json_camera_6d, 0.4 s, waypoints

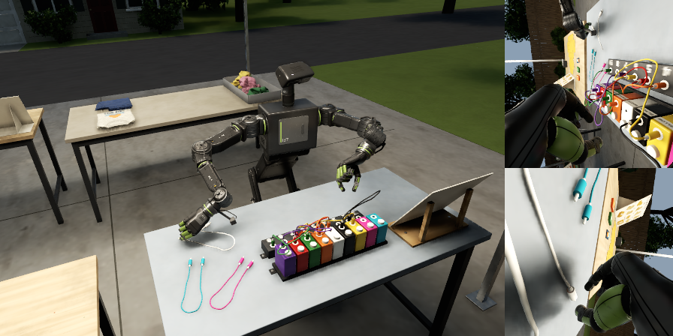R -278 272 1385, -68 47 55, -33 47 -82, 13, tips 15 27 124, 15 66 125, 7 43 74, -10 40 66, -21 39 60. L 359 76 1265, -3 96 -28, 100 1 -9, 13, tips 15 -27 124, 16 -66 126, 7 -44 74, -10 -40 66, -21 -39 59. Base. Camera 935, -4 -87 -49
{"right": {"position": [-0.278, 0.272, 1.385], "rotation": [0.649, 0.742, 0.166, -0.331, 0.473, -0.817], "gripper": 0.013, "thumb": [0.015, 0.027, 0.124], "index": [0.015, 0.066, 0.125], "middle": [0.007, 0.043, 0.074], "ring": [-0.010, 0.040, 0.066], "little": [-0.021, 0.039, 0.060]}, "left": {"position": [0.359, 0.076, 1.265], "rotation": [0.082, 0.277, 0.957, 0.996, 0.010, -0.088], "gripper": 0.013, "thumb": [0.015, -0.027, 0.124], "index": [0.016, -0.066, 0.126], "middle": [0.007, -0.044, 0.074], "ring": [-0.010, -0.040, 0.066], "little": [-0.021, -0.039, 0.059]}, "base": [0.000, 0.000, 0.000]}

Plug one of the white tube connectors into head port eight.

{"right": {"position": [-0.277, 0.291, 1.394], "rotation": [0.618, 0.766, 0.176, -0.353, 0.471, -0.808], "gripper": 0.013, "thumb": [0.015, 0.027, 0.124], "index": [0.014, 0.067, 0.126], "middle": [0.006, 0.043, 0.073], "ring": [-0.010, 0.040, 0.066], "little": [-0.021, 0.039, 0.060]}, "left": {"position": [0.359, 0.076, 1.265], "rotation": [0.082, 0.276, 0.958, 0.996, 0.010, -0.088], "gripper": 0.013, "thumb": [0.015, -0.028, 0.124], "index": [0.015, -0.067, 0.125], "middle": [0.007, -0.044, 0.074], "ring": [-0.010, -0.040, 0.066], "little": [-0.021, -0.039, 0.060]}, "base": [0.000, 0.000, 0.000]}
